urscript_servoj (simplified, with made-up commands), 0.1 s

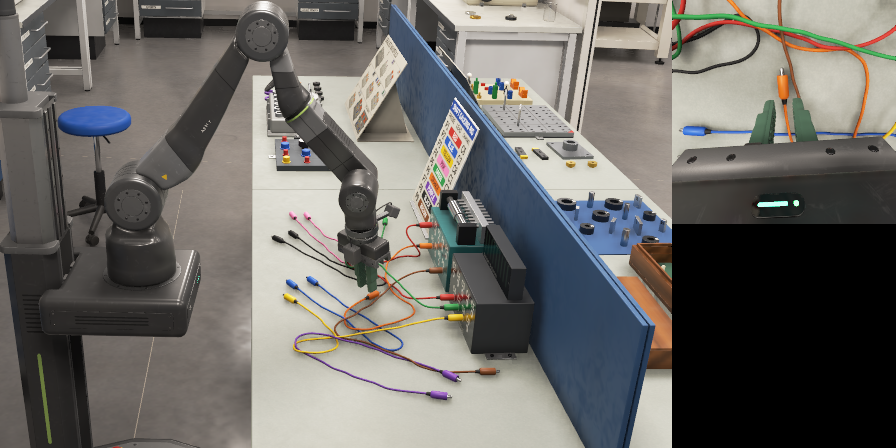R joints -1 43 94 13 35 -52, 547 -25 904, 13 13 -98, 69 -72 0, 20. Torso joints 507. Base. Camera 421 -1662 1786, 3 91 -41, 100 -2 3
servoj([-0.0226, 0.7582, 1.6435, 0.2187, 0.6147, -0.9102])
rq_move(210)
set_torso([0.507])
set_base([0.000, 0.000, 0.0000])

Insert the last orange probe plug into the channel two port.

servoj([-0.0315, 0.7862, 1.6328, 0.2207, 0.5962, -0.8987])
rq_move(211)
